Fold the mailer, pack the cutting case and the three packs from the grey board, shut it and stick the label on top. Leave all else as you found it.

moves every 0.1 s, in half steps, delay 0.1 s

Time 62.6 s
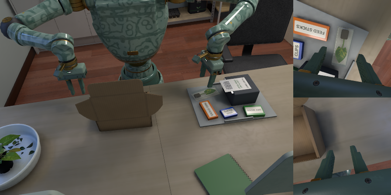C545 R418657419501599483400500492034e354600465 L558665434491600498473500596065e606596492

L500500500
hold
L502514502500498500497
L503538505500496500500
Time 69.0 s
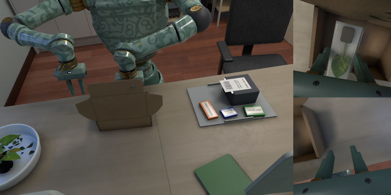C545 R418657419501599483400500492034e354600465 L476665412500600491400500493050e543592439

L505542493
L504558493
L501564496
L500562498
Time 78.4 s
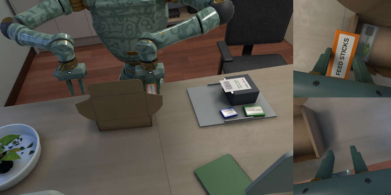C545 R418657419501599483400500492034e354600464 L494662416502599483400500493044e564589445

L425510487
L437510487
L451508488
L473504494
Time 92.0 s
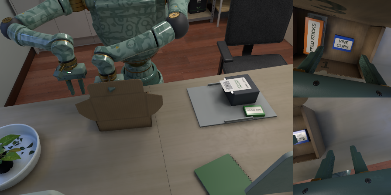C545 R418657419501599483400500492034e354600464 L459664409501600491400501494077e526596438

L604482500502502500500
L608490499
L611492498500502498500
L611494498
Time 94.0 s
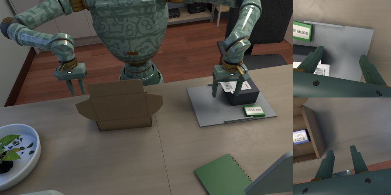C545 R418657419501599483400500492034e354600464 L573660406500600492400500499077e600594477

L598512499
L588512499498500498500
L576514499498502498500
L563516500
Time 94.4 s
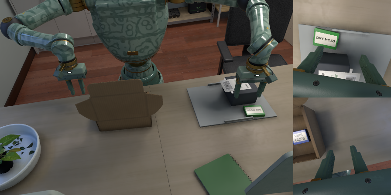C545 R418657419501599483400500492034e354600464 L595662405500600492400500499077e602596481

L551516502
L528508502
L510502502
hold
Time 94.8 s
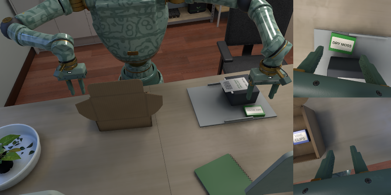C545 R418657419501599483400500492034e354600464 L606665406500600492400500500077e602598482

hold
hold
hold
L498524500500500500511
L496550497
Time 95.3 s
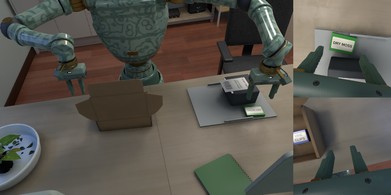C545 R418657419501599483400500492034e354600464 L606666406501600491400501500079e602598482

L496562497500498502500
L496562497
L500556500
L500548500
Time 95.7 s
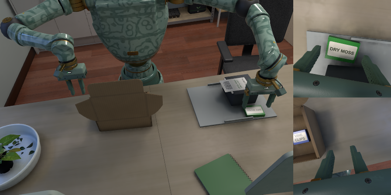C545 R418657419501599483400500492034e354600464 L605679405500600492400500499088e600602479

L500540500e492510490
L498530500
L498514500
hold
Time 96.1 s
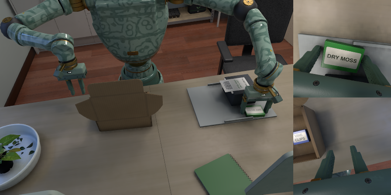C545 R418657419501599483400500492034e354600464 L605687405500600491400500499088e598605477

hold
L502504502500500502496
hold
L500504502500500502496
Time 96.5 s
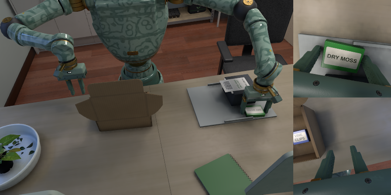C545 R418657420501599483400500492034e354600464 L605687405501600491400501499085e598605477

L498506502500500502496
hold
L495504503502500502496
hold
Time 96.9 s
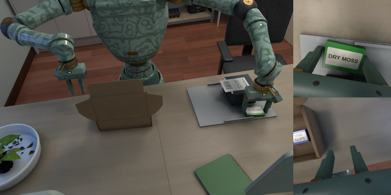C545 R418657420501599483400500492034e354600464 L606687405501600491400501500079e598605477

L496504501502500502496
hold
L496504501499500504496
hold
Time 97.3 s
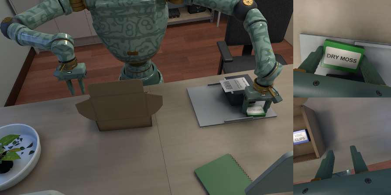C545 R418657420501599483400500492034e354600464 L606687405501600492400501500075e598605477

L496504501500500502496
hold
hold
L496476501
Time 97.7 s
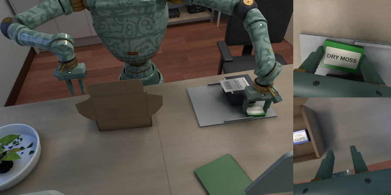C545 R418657419501599483400500492034e354600464 L605687405501600491400501500074e598605477

L496446501
L500418502500500502506
L497404504
L484404507
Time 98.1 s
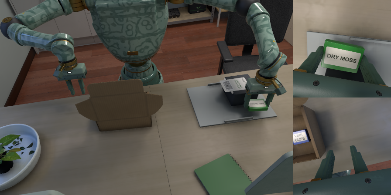C545 R418657419501599483400500492034e354600464 L605674405500600491400500499074e600601480

L465414511
L433440519
L405470526502498500500
L392488529e502488502
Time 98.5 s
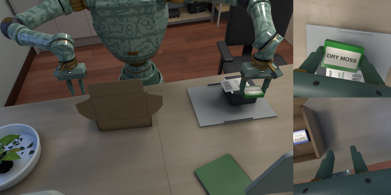C545 R418657419501599483400500492034e354600464 L594659408500600490400500499074e603596484

L388496529
L388498531502498500500
L388500529
L387502524
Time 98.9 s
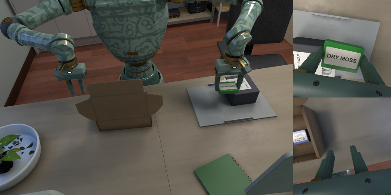C545 R418657419501599483400500492034e354600464 L571658414501600491400501497074e603594484

L385504522502498502500
L386504518
L387502514e461492439
L386502510502498500500
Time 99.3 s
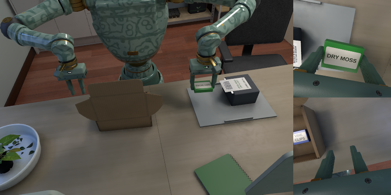C545 R418657419501599483400500492034e354600464 L547659417500600491400500496074e598594475

L389504506
L389506502
L388508498
L387508494500498502500
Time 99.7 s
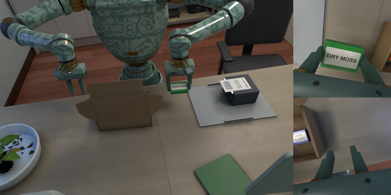C545 R418657419501599483400500492034e354600464 L523660418501600492400500495074e586593460

L387506492
L390506490500498500500
L390508490
L390508490
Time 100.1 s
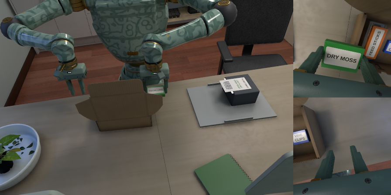C545 R418657419501599483400500492034e354600464 L498662416501600492400501493074e567593446

L390508488
L393508487
L396508487
L409508488
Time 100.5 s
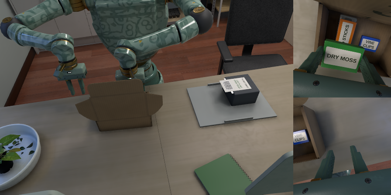C545 R418657419501599483400500492034e354600464 L475664414501600492400501493074e545594439

L421506488
L435504491
L446504493
L471502494
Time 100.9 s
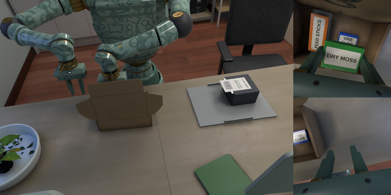C545 R418657419501599483400500492034e354600464 L458665412501600492400501493074e527596438

hold
hold
L502498500
L500500500
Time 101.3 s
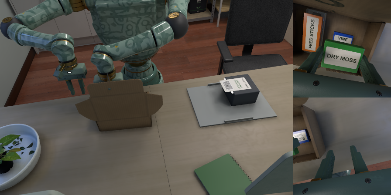C545 R418657419501599483400500492034e354600464 L456665411501600491400500494074e523597439

L501510494
L504524491
L504542493
L501554496
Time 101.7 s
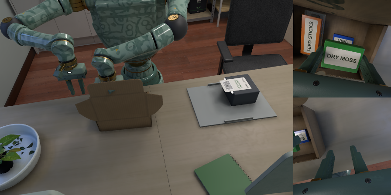C545 R418657419501599483400500492034e354600464 L456669410501600492400500494074e522599439

L500554498
L500548498
L501540496
L499532496
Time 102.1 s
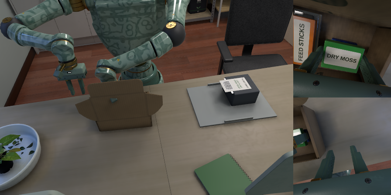C545 R418657419501599483400500492034e354600464 L456681409501600492400500494074e521606440

L500516500
hold
hold
L500498500
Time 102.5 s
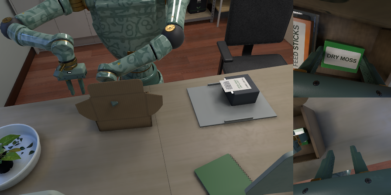C545 R418657419501599483400500492034e354600464 L456684409501600491400500494074e520609441

R498496502500500500540 L500500500500498500513
R486474499502500500540
R474448497502500500540 L500494502
R476434497504500501540 L500468502
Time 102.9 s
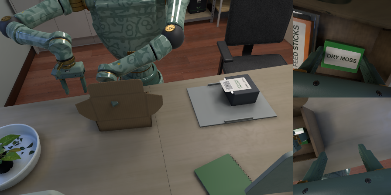C545 R416654419501599484400500492075e353599465 L456684408501600492400500493074e520609441

R484428497504500499532 L502442502
R493426496504500501500 L502420502
R501426496504500501500 L503410505
R509426496504500501500 L515404509500502500500
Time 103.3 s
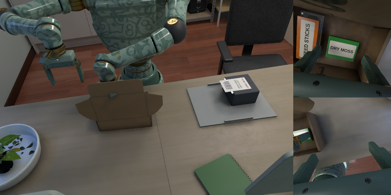C545 R413639418501599486400500492108e352591466 L456671409501600491400500493087e522603439

R517428495504500501500 L530406512500504502500
R531432490504500501500 L552416515500512508500
R542438486504502501500 L568428516499522514500
R551448482504502501500 L576438515498530520500
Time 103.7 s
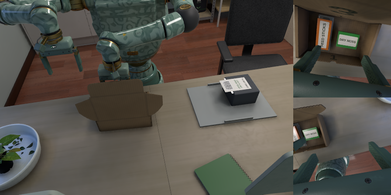C545 R417624416501599489400500493108e356581463 L464652411496599491400496499087e532591438

R555456478504500501500 L579442512498534522500
R562466478504500499500 L583446502497536524500
R564472476504500499500 L586452491497536524500
R566476475504500501500 L586460477497536524500
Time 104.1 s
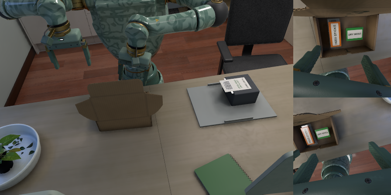C545 R430615411501600493400500493108e367573455 L481639412477597492405479524087e558590443

R566480475 L584466466498536522500
R567484473502500500500 L580474457498534522500
R565488470502500498500 L571478453498530520500
R566492468504500499500 L562484453497522516500
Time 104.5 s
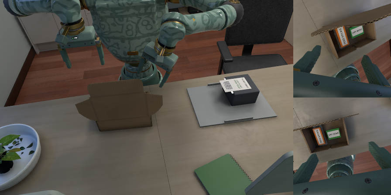C545 R444611405500600496400499493108e383569449 L499633405459591499419465547087e575595451

R566496468 L551488457498514510500
R564500466502500500500 L532494474499508504500
R562506466502500500500
R558510465502500500500
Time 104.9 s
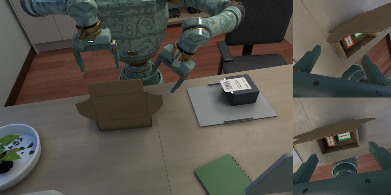C545 R458611398500600499400500493108e400568444 L508631397454589502427460555087e577597452

R549512467
R531508480500500500500
hold
hold
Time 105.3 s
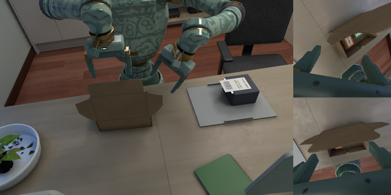C545 R467613392499600501400499493108e416571443 L508631397454589502427461555087e577597452

hold
hold
hold
hold
R498498502
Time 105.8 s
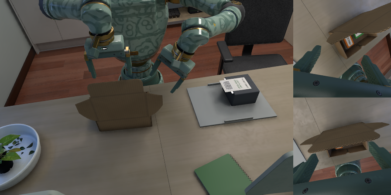C545 R467613392499600500400499493108e416571443 L508631397454589502427461555087e577597452

hold
hold
hold
R500514498 L500498500500500500521
R501530496
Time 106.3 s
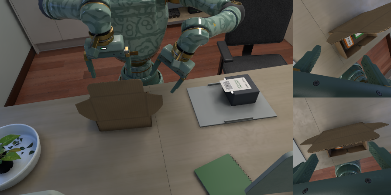C545 R467613392499600500400499493108e416571443 L508631397454589502427461555087e577597452

R501534496
R498528500
R498520522
R497514544
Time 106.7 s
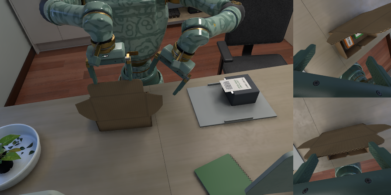C545 R466619391499600500400499493108e415574441 L508631397454589502427461555108e577597452

R498514553
R496520552502500500500e460512498
R496532550e462518498
R496544548 L500500500
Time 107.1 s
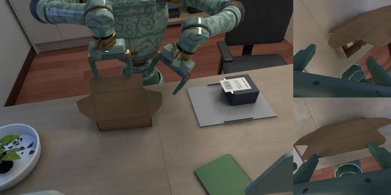C545 R466621401500600499400500494107e406574442 L508631398454589502427461555108e577597452

R498562542
R498572532
R498566522
R499558514
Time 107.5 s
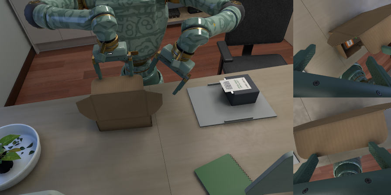C545 R465631410500600500400500494107e400579441 L508631397454589502427461555108e577597452

R500550500
R500544490
R501532486
R500518490
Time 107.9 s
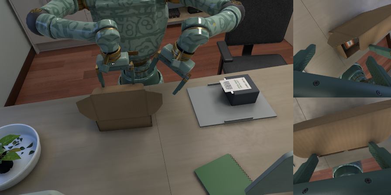C545 R465641411500600500400500493107e399585441 L508631397454589502427461555108e577597452

R498486510
R497452526
R498420522
R495402507
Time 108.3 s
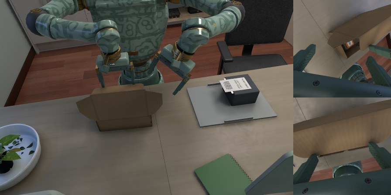C545 R465639412500600500400500493108e398583441 L508631397454589502427461555108e577597452

R479404484500498498500
R460420467499492494500
R444454462499478484500
R442484462497464475500 L494500501
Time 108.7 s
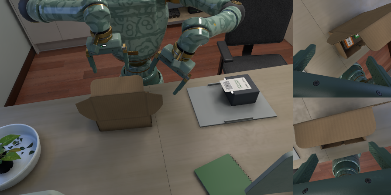C545 R461620409502600500400502491108e395572444 L508631397454589502427461555108e577597452

R444510462496458471500e431574507 L474500499
R446524463494458468500e439580508 L450498496
R450534465494460468500 L440498494
R454538466494460468500 L444498495
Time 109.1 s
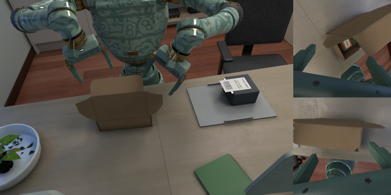C545 R449620401523597501410522463108e382585445 L502631397454589502427460555108e573597450

R459542469494460470500 L466498497
R467542473495464475500
R480526486497478485500
L502500502
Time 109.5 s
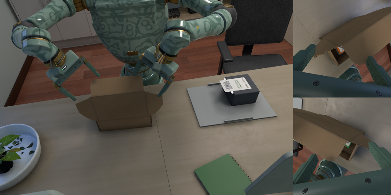C545 R440629394543590507431538438108e376598448 L494631396454589502426461555108e568596447

hold
R502498502498500500500
R500500500
R500500500500500500500
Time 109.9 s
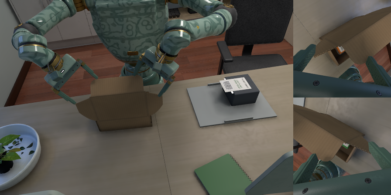C545 R439630394545589508434539436108e376600448 L495631396454589502427461555108e568597447

hold
R500502502 L500502502
R499526504 L499526504
R497552505 L497552505
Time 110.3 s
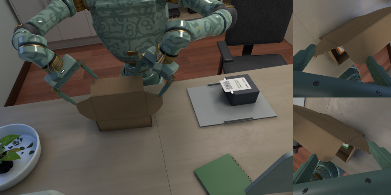C545 R439630394545589508434539436108e376600448 L495631396454589502427461555108e568597447

R499562506500500502500 L499562504
R499556504500500500500 L500556502
R501540504505506495500 L499542504503494505500
R498526508511514488500 L498528508508486512500
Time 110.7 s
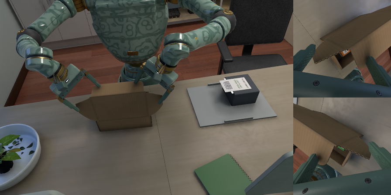C545 R439642395545589508434539436108e375607450 L494643397454589502427460555108e569603448

R501518516516528481500 L497520516514470521500
R504514521521542478500 L496516522518458524500
R507508524520544480500 L491510523518456520500
R514506523521540486500 L484508521519458516500
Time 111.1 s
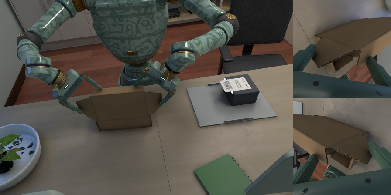C545 R439646397557582507429554455108e369613454 L494647400442581500424446536108e575609453

R522504521520534492500 L474504517520464510500
R529500520519528496500 L466502516519472506500
R535498517518518493500 L461500513517482506500
R538498512516508489500 L462498507516492509500
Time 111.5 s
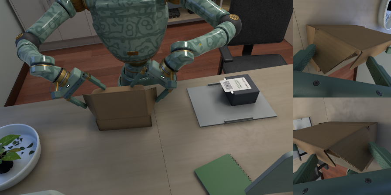C545 R443647402564577502424563483108e365615458 L489648403436576494424436508109e578611455

R535500507513500484500 L465500503513500517500
R530500504512498482500 L467500500508504520500
R519490496511512488500 L478500500505504513500
R511478488511528498500
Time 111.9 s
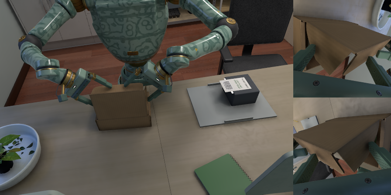C545 R450647403571570508430571492108e368617457 L482648404428569500431428501108e574615454

R503472484512536502500 L495498503
R500472482514540503500 L497498504
R498480481513546505500 L498498502500502500500
R496488479511552508500 L498498502
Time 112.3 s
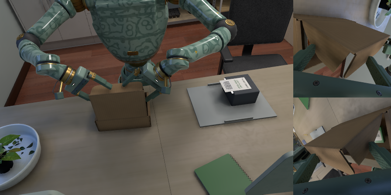C545 R451643400571570497431571516108e366614457 L481648404426568501432426501109e574615454

R494494480511556508500 L498498502500502500500
R493498482512554511500 L498496502500504498500
R503514486519534526500
R510528490527512538500 L499498504500504500500
